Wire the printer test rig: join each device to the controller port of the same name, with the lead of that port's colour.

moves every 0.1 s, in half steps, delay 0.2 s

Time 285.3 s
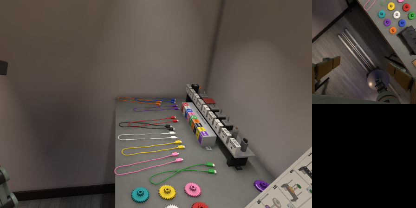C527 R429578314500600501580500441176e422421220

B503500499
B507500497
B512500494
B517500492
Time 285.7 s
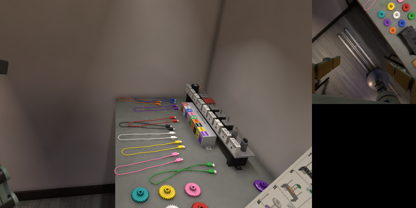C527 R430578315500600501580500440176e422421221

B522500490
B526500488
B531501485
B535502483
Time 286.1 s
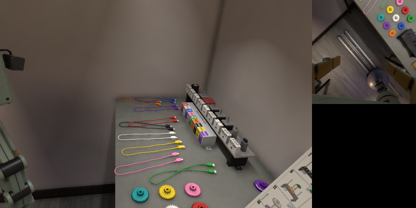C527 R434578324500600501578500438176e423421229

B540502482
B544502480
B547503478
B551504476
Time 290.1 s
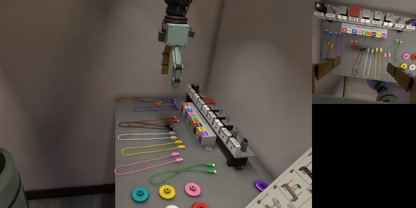C527 R520578462500600500516500401176e449421401

hold
hold
hold
hold
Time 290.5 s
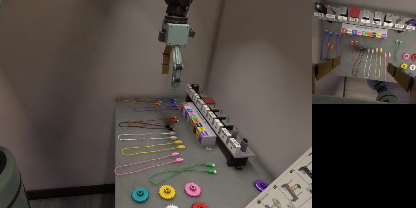C527 R520578462500600500516500401176e449421401

R509518517500498500460
R518536534500498500460
R527556550500496500460
R531562557500494500460
R534566563501492499460
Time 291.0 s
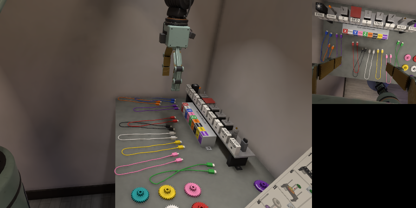C527 R523583467500600500517500401156e454426407

R536572567501490499460
R534568566501490499460
R534566566503492497460
R531562557503494497469
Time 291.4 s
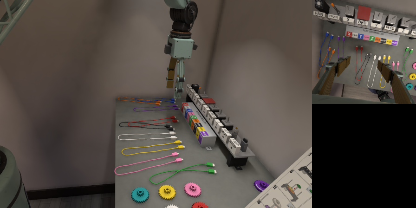C527 R529597480499600499523499403099e464439420

R524550548
R519536535504496498500
R512522522
R506510511
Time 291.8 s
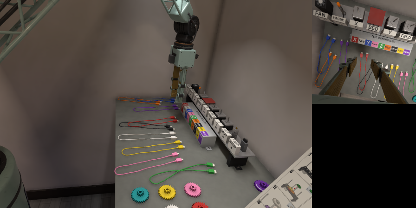C527 R535609491499600498527499404060e471450429

R502506504
hold
R501500501
hold
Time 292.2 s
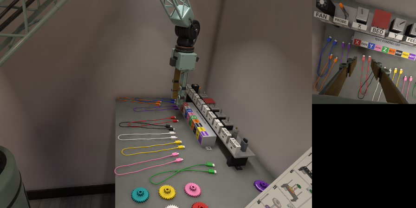C527 R536611493499600500528500404060e472452430

hold
R491516497500500500464
R484534496
R477554495500498500500
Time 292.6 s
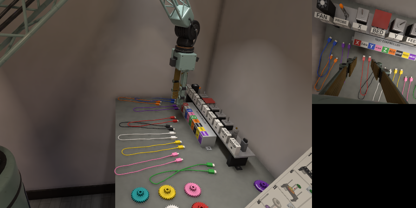C527 R536612493499600500528500404060e472452430

R477562495
R483568495501498499500
R491570497
R494562497
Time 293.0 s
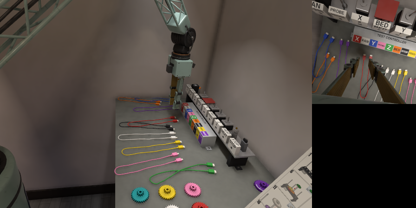C527 R532622492500600500529500404025e473456433

R499550499500500500500
R500534500
R501522501
R500510500
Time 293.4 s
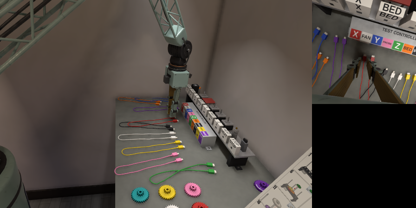C527 R531635492500600500529500404024e476462437

hold
hold
R500498500500500500476
hold
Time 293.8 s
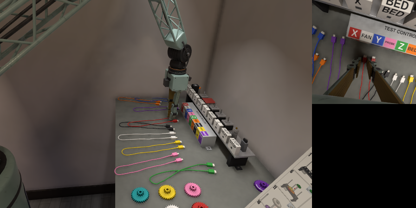C527 R531637492500600500529500404024e477463437

hold
hold
hold
hold
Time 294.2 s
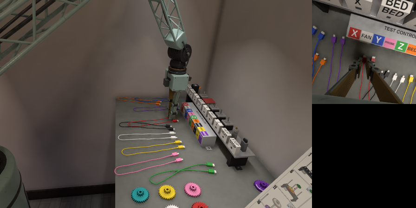C527 R531636492500600500529500404015e477463437

R500474500500502500500
R500448503500504500500
R508428518500508497500
R519434541500514497500
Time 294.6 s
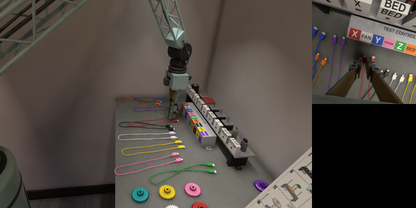C527 R531631492500600500528500404015e475460436

R531464563499516499500
R536496573500514500500
R528534557
R516548529503504497500
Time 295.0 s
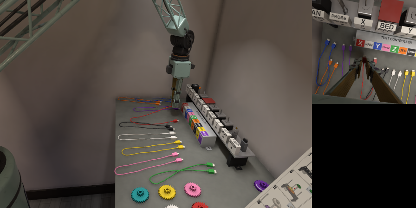C527 R536623503501600499518499402015e474461439

R512540508
R511522503
R508510500
R504506501
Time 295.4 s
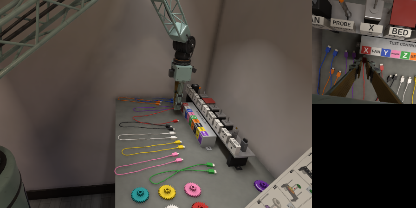C527 R539630507502600500516500401015e477468442

hold
hold
hold
R503500500
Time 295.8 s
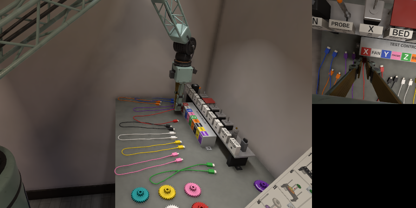C527 R540631507502600501516500401015e477468442

R506500500
R508500500
R509500503
R509500503
R511500503
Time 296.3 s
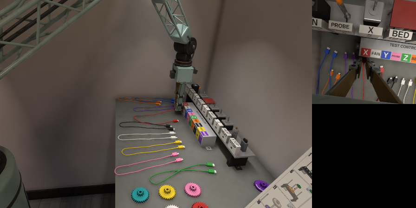C527 R541631507502600500516500401015e478469442

hold
hold
hold
R511500503
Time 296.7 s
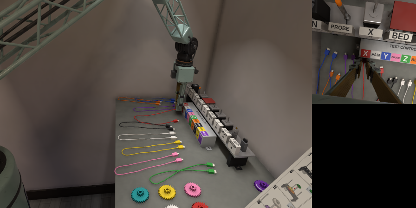C527 R542631507501600500516500401015e479470442

R514500502
hold
hold
hold
